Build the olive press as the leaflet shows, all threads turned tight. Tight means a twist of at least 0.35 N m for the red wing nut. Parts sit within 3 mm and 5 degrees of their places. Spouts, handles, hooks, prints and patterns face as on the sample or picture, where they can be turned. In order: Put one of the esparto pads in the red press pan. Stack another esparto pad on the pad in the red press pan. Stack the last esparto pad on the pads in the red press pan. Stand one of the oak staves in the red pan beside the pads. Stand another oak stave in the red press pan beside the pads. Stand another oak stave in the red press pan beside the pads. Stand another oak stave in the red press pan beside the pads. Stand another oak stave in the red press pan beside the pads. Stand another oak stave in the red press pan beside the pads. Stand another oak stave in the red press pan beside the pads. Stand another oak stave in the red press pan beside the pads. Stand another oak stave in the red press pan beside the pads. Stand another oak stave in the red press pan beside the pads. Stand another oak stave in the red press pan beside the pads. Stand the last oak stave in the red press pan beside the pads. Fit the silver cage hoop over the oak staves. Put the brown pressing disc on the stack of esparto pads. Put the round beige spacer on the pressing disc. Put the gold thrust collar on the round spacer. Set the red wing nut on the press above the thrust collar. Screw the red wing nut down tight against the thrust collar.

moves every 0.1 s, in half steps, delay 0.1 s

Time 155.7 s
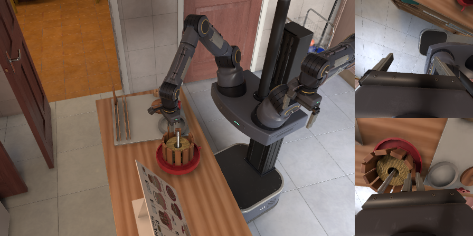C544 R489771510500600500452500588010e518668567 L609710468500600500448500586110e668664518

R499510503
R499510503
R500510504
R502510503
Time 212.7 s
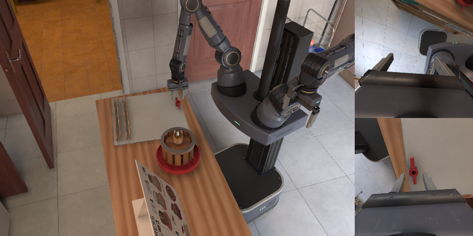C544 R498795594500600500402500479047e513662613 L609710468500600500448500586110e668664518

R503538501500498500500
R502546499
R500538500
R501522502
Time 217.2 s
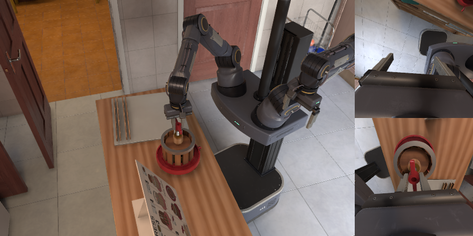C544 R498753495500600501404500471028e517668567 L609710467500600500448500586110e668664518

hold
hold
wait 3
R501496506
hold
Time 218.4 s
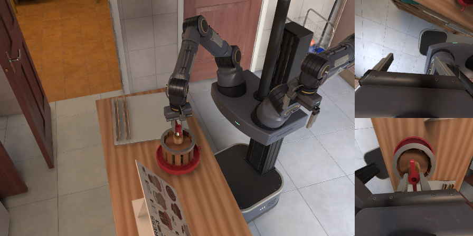C544 R498754495500600500404500471028e517669566 L609710468500600500448500586110e668664518

R500508504
R500508504
R501508502
R501508502
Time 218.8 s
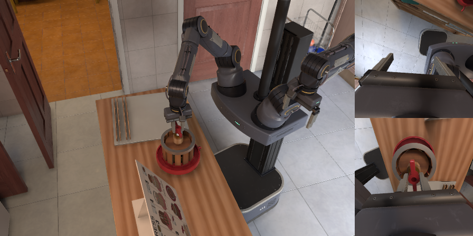C544 R497756495500600500404500471028e517669566 L609710468500600500448500586110e668664518

R502508503
R500508504
R502496503
hold
hold
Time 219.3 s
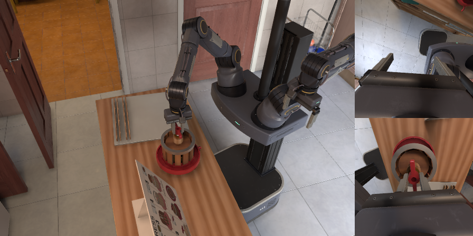C544 R497758495500600500404500471028e516670565 L609710468500600500448500586110e668664518

hold
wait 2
R502496503500506500500
R502496503500542500500
R502498503500582500500
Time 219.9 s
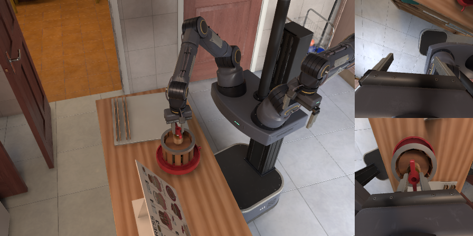C544 R497758495500600500403500476028e516670565 L609710468500600500448500586110e668664518

R502498503500602500500
R502498503500608500500
R502498503500610500500
R502498503500610500500
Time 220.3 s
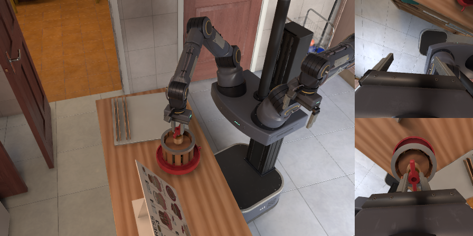C544 R497758495500600500412500548028e521668563 L609710468500600500448500586110e668664518

R502498503500606500500
R502498503500598500540
R502498503500564500540
R502498503500526500540
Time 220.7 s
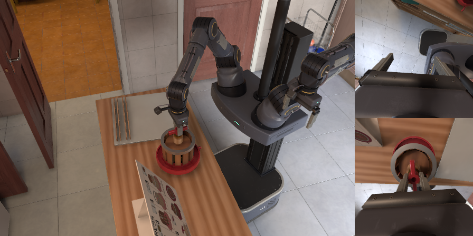C544 R497758495500600500467500594028e527666560 L609710468500600500448500586110e668664518

R502498503500504500540
R499498503500500500540
hold
hold
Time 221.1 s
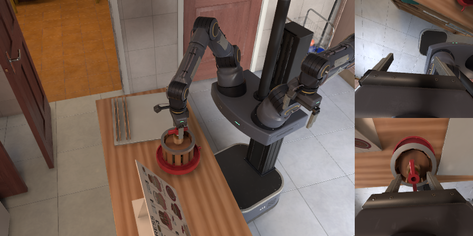C544 R498758495500600500472500596076e528666559 L609710468500600500448500586110e668664518

hold
R496498505
R474498515500498500500
R449498524500496500500
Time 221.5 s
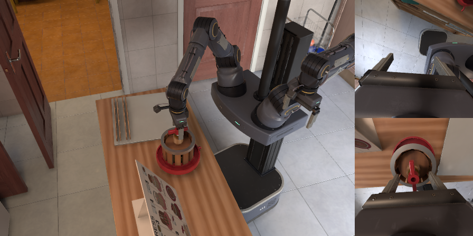C544 R497758495500600501471500596080e527666559 L610710468500600500448500586110e668664518

R446498534500496500500
R455498542500496500500
R474498552498496501500
R491498556498496501500
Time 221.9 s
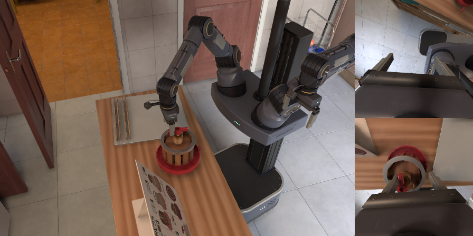C544 R487758502501600500468500595080e523667563 L609710468500600500448500586110e668664518

R511498556500496500500
R528498549
R545498534500496500500
R553498516500496500500
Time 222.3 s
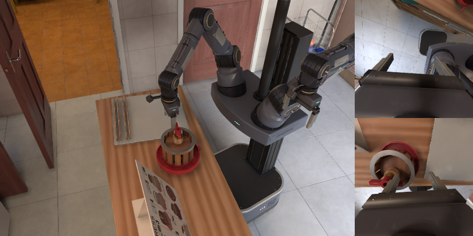C544 R490758513500600500466500594080e524662571 L609710468500600500448500586110e668664518

R554498494500496500500
R551498476500496500500
R537498460502496499500
R520498451502496499500
